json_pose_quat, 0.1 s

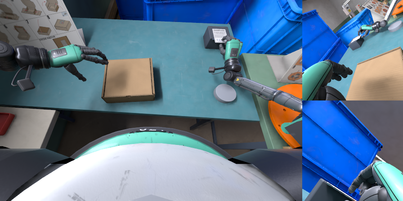R 635 -395 78, 90 -4 -43, 43 -3 90, 7, tips 16 31 123, 16 62 124, 6 44 73, -10 40 66, -21 39 59. L 378 226 165, 18 -32 -93, -46 81 -37, 96, tips 15 12 123, 21 -105 125, 4 -107 125, -12 -107 121, -28 -105 102. Base. Head 0 63. Camera 90 0 534, 39 0 -92, 0 -100 0
{"right": {"position": [0.635, -0.395, 0.078], "rotation": [0.384, 0.615, 0.579, 0.372], "gripper": 0.007, "thumb": [0.016, 0.031, 0.123], "index": [0.016, 0.062, 0.124], "middle": [0.006, 0.044, 0.073], "ring": [-0.010, 0.040, 0.066], "little": [-0.021, 0.039, 0.059]}, "left": {"position": [0.378, 0.226, 0.165], "rotation": [0.044, -0.251, 0.950, -0.181], "gripper": 0.096, "thumb": [0.015, 0.012, 0.123], "index": [0.021, -0.105, 0.125], "middle": [0.004, -0.107, 0.125], "ring": [-0.012, -0.107, 0.121], "little": [-0.028, -0.105, 0.102]}, "base": [0.000, 0.000, 0.000], "head": [0.001, 1.101]}

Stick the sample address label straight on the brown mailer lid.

{"right": {"position": [0.644, -0.396, 0.079], "rotation": [0.385, 0.616, 0.579, 0.371], "gripper": 0.002, "thumb": [0.016, 0.038, 0.121], "index": [0.017, 0.055, 0.122], "middle": [0.006, 0.044, 0.072], "ring": [-0.010, 0.040, 0.065], "little": [-0.021, 0.039, 0.058]}, "left": {"index": [0.021, -0.106, 0.124], "ring": [-0.012, -0.106, 0.121], "little": [-0.029, -0.105, 0.102]}}
